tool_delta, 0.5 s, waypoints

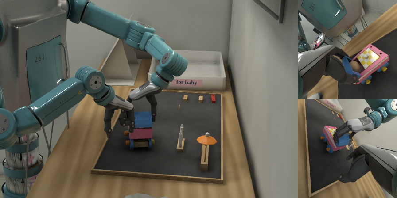R -80 660 1392, 0 100 0, 85 -1 53, 39, tips 15 9 124, 15 84 126, 6 44 74. L -21 667 1510, 0 100 0, 100 0 7, 67, tips 16 -5 125, 24 -87 125, 7 -87 125. Base. Camera 791, 0 37 93, 100 -1 0

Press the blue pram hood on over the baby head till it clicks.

R500500500500500500501t500500500i500500500m500500500 L500500510500500500485t502450487i498528496m499526493 B500500500
